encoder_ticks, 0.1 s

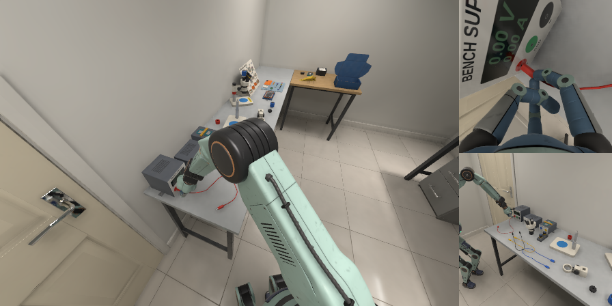R joints -26 42 95 48 14 105, 521 333 816, 27 39 -88, -50 -72 -48, 13, tips 0 28 100, 9 -1 144, -6 1 145. Torso joints 247. Base. Camera 53 190 1498, 70 -16 -70, -22 -98 0
1755,2528,3130,2590,2205,3244,13,0,28,100,9,-1,144,-6,1,145,247,0,0,2048

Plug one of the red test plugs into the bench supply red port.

1753,2534,3120,2588,2205,3248,14,0,28,100,-1,-10,137,3,-9,138,247,0,0,2048
